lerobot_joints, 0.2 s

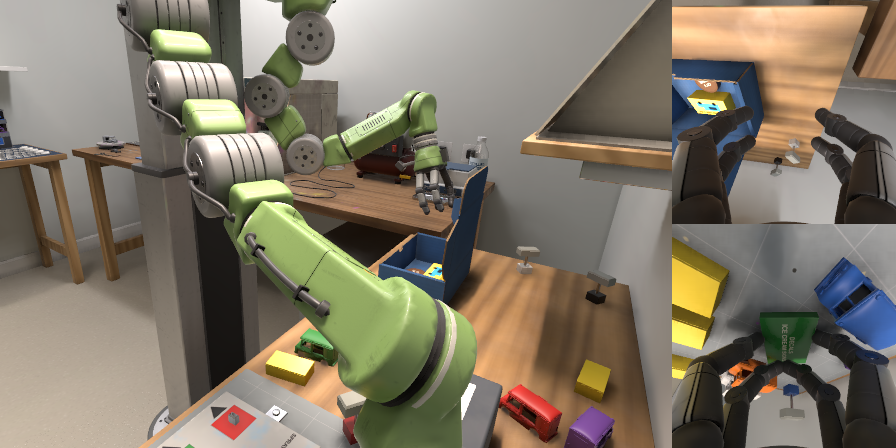R joints 23 44 6 35 144 76 104, 671 -513 803, 26 -35 -90, 81 58 0, 50, tips 18 -28 146, 18 38 146, -18 4 146, -18 -7 146. L joints 33 -39 61 99 150 133 16, 404 311 908, 37 -13 -92, 3 99 -13, 66, tips 18 41 147, 18 -41 147, -18 -41 147, -18 41 147. Torso joints 701. Base. Camera 682 -640 1199, -49 80 -34, 85 53 3
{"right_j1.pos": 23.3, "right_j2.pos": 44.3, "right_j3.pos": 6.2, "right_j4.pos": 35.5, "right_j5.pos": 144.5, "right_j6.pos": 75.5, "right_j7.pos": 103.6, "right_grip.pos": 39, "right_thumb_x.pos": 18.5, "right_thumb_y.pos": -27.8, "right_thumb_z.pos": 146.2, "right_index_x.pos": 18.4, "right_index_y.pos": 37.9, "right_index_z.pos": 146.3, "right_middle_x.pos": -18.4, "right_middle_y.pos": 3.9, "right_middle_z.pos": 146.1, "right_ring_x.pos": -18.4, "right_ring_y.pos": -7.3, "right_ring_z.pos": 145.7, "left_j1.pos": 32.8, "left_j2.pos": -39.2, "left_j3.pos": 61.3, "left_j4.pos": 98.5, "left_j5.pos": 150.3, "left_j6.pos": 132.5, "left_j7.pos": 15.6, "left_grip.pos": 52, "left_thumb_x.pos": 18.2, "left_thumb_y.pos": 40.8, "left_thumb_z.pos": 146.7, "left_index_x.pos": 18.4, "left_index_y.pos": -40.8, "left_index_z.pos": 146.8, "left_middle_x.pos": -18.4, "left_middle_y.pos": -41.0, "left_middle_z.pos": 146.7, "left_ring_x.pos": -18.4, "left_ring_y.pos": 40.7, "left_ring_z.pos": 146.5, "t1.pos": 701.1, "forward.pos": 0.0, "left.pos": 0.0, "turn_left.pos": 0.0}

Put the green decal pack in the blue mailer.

{"right_j1.pos": 23.3, "right_j2.pos": 44.5, "right_j3.pos": 6.0, "right_j4.pos": 35.2, "right_j5.pos": 144.4, "right_j6.pos": 75.4, "right_j7.pos": 103.7, "right_grip.pos": 28, "right_thumb_x.pos": 18.4, "right_thumb_y.pos": -19.7, "right_thumb_z.pos": 144.2, "right_index_x.pos": 18.4, "right_index_y.pos": 22.4, "right_index_z.pos": 144.4, "right_middle_x.pos": -18.4, "right_middle_y.pos": -8.7, "right_middle_z.pos": 140.0, "right_ring_x.pos": -18.4, "right_ring_y.pos": 5.2, "right_ring_z.pos": 140.2, "left_j1.pos": 32.8, "left_j2.pos": -39.2, "left_j3.pos": 61.3, "left_j4.pos": 98.5, "left_j5.pos": 150.2, "left_j6.pos": 132.5, "left_j7.pos": 15.7, "left_grip.pos": 52, "left_thumb_x.pos": 18.2, "left_thumb_y.pos": 40.7, "left_thumb_z.pos": 146.7, "left_index_x.pos": 18.4, "left_index_y.pos": -41.5, "left_index_z.pos": 146.2, "left_middle_x.pos": -18.4, "left_middle_y.pos": -41.3, "left_middle_z.pos": 146.7, "left_ring_x.pos": -18.4, "left_ring_y.pos": 40.6, "left_ring_z.pos": 146.6, "t1.pos": 701.0, "forward.pos": 0.0, "left.pos": 0.0, "turn_left.pos": 0.0}
